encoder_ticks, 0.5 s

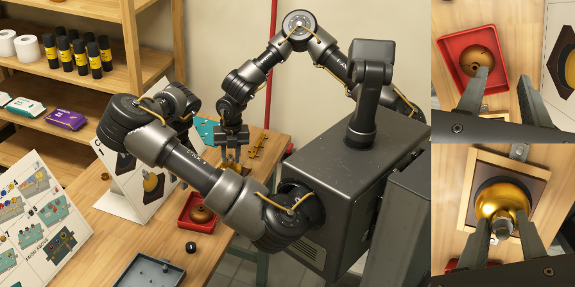R joints 118 2 -129 101 -48 21 -132, 504 -62 927, 0 0 -100, -66 -75 0, 31. L joints 120 24 -115 113 -68 20 -90, 483 177 992, 0 0 -100, 100 4 0, 36. Torso joints 692. Base. Camera -363 864 1929, 57 -57 -59, -71 -71 -1
3396,2067,581,3197,1499,2289,550,31,3411,2321,738,3338,1274,2274,1019,36,692,0,0,2048

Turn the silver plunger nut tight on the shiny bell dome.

3396,2068,580,3199,1502,2288,534,0,3411,2321,738,3338,1274,2274,1019,36,692,0,0,2048
